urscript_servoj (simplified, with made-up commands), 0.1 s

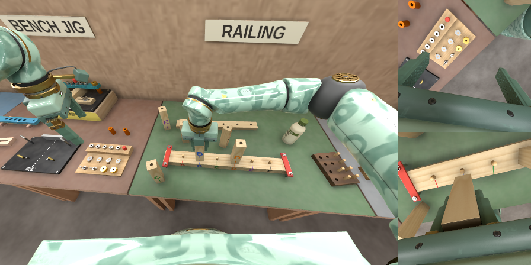R joints 90 15 -99 100 -127 97 63, 404 -12 976, 0 -1 -100, -11 -99 1, 35. L joints 78 69 -61 114 139 -133 26, 406 352 1105, -1 0 -100, -92 -40 1, 110. Torso joints 387. Base. Head -1 52. Camera 125 -2 1417, 62 -1 -78, -2 -100 0
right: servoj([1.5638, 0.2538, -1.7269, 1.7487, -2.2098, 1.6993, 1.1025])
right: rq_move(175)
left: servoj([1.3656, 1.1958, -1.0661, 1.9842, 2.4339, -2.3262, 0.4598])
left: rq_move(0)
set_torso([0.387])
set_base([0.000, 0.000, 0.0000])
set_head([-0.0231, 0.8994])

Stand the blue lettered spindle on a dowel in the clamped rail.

right: servoj([1.5632, 0.2525, -1.7272, 1.7422, -2.2088, 1.6979, 1.0980])
right: rq_move(199)
